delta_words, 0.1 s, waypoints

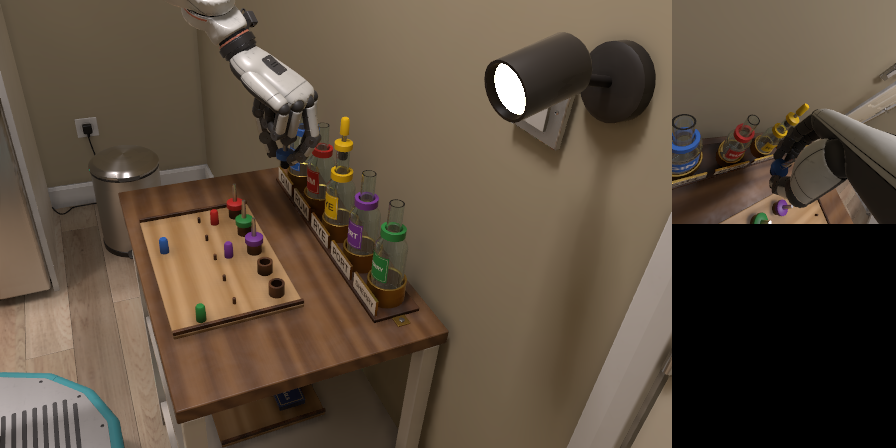R -65 512 988, 0 100 -2, 93 -1 -37, 24, tips 21 40 176, 34 86 178, 9 85 177, -14 60 80, -31 59 72. Base. Camera 690, 3 56 83, 100 -5 0

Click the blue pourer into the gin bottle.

R right 10 up 20 away 50 tipaway 0 close 15t502519495i498489496m500493497r499501499l501499501 B500500500
